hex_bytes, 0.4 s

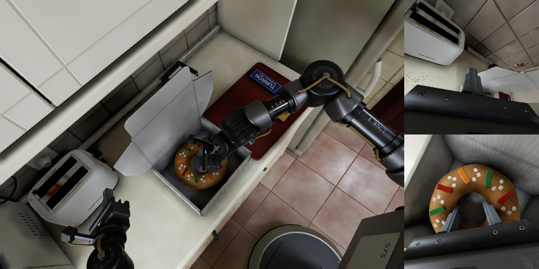R -75 842 291, -46 89 1, 2 0 100, 51. L -306 651 142, -37 47 80, 63 -51 59, 0. Base. Camera 908, -7 90 43, 100 8 0

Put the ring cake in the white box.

73B80698680080080081F800800800800800800FF6800800800
